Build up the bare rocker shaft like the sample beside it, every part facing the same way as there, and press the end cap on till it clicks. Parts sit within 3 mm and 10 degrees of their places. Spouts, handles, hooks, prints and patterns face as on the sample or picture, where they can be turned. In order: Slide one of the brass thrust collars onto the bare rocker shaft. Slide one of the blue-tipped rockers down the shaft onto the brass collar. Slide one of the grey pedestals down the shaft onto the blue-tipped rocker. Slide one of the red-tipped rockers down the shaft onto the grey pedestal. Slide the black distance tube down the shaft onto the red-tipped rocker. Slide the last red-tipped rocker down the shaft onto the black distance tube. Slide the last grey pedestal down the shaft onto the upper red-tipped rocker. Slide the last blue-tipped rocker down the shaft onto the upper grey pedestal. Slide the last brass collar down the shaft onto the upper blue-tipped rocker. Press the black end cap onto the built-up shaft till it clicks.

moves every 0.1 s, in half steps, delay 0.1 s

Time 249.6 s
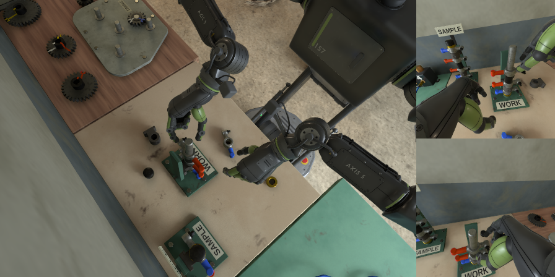C568 R493650314507586449400502490025t515519624i515574625m506543574r490541564l478539558e491611415 L523668304464588531564500577030t515485624i515422625m506457574r490460566l479461560e614621258

R456502594500504502500 L459516598498500500500e399510552
R455502591502504500500 L460514596498500498500e404508557
R455502589502504500500 L462514597498500498500e406512570
R457504588500504500500 L462516595e415516574
R457502588500504502500 L459516592498500500500e423510577
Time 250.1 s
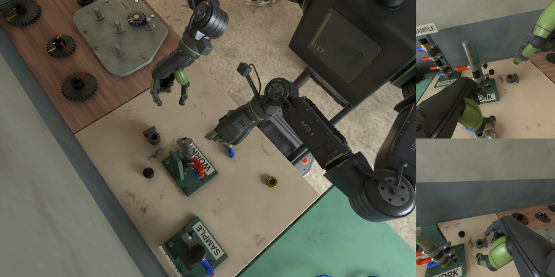C568 R480650339504586449400501494027t515518624i515576625m506543574r490541566l479539560e494614441 L512672331466589529564500577030t515485624i515422625m506457574r490460566l479461560e587624273

R457504588500506502500 L452518585496500497500
R455502589 L432514559
R455502587500504500500 L416512527498500498500e462532560
R458502582502504500500 L412510484498500498500e478534541
R464502573502504500500 L416508450e488514522
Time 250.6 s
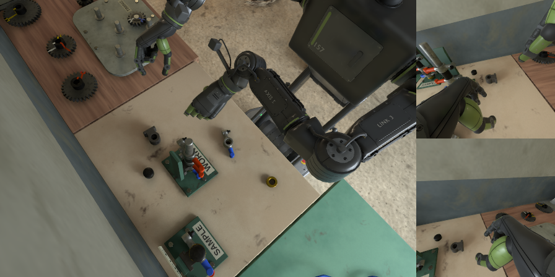C568 R468652363501585448400500498027t515518624i515576625m506543574r490541566l479539560e504618464 L495677350468591527564500577030t515485624i515422625m506457574r490460566l479461560e570628293

R473500556500504502500 L417504430498500500500
R483500539 L420502428
R492498521 L427504434498500500500
L434508439
L457520457
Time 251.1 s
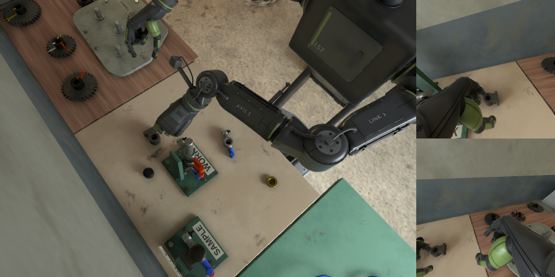C568 R460652377499586448400500501027t515518624i515576625m506543574r490541566l479539560e512619474 L473680335470592525564500577030t515485624i515422625m506457574r490460566l479461560e567631298

L480526476e493510517
R504498499 L496518487
L501504494
hold
hold
